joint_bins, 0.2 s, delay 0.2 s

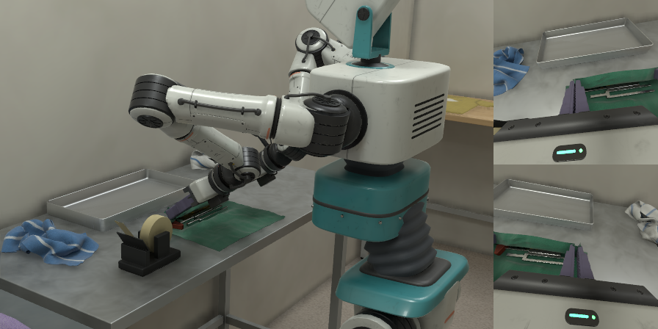R joints 107 7 -134 124 -147 79 138, 483 -58 864, 79 1 -62, 1 -100 1, 7. L joints 99 32 -133 133 -162 81 124, 480 147 863, 79 1 -62, 1 -100 0, 2. Torso joints 336. Base. Camera -536 1354 1446, 53 -80 -28, -82 -57 3

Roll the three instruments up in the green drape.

127 128 128 129 128 129 129 11 127 128 128 129 127 130 129 0 128 128 128 128
